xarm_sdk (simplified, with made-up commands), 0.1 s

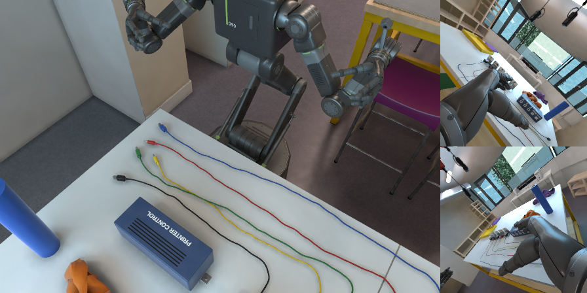R 437 -64 337, -4 98 -19, 99 6 9, 96, tips 15 -12 123, 21 106 124, 4 106 125, -13 107 122, -28 104 102. L 257 499 301, 84 -52 -14, -54 -84 -12, 92, tips 15 12 123, 19 -106 124, 4 -85 123, -13 -91 122, -28 -98 105. Base. Camera 1023 703 953, -47 -41 -78, -63 77 -3
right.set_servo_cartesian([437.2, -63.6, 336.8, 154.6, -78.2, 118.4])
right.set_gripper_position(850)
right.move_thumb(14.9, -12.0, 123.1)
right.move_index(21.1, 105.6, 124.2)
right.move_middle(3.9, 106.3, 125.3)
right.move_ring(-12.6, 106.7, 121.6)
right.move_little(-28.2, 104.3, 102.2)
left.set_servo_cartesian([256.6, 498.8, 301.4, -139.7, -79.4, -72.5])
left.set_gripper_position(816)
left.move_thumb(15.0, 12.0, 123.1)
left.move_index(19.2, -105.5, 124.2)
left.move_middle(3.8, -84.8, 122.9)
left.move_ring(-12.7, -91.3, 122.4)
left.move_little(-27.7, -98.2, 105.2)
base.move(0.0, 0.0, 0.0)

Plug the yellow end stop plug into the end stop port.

right.set_servo_cartesian([437.2, -63.9, 337.1, 154.6, -78.2, 118.4])
left.set_servo_cartesian([256.6, 498.8, 301.3, -139.6, -79.4, -72.5])
left.set_gripper_position(628)
left.move_thumb(15.0, 11.9, 123.1)
left.move_index(15.7, -105.6, 124.2)
left.move_middle(5.8, -42.8, 78.9)
left.move_ring(-9.7, -39.3, 70.4)
left.move_little(-20.7, -36.2, 73.2)
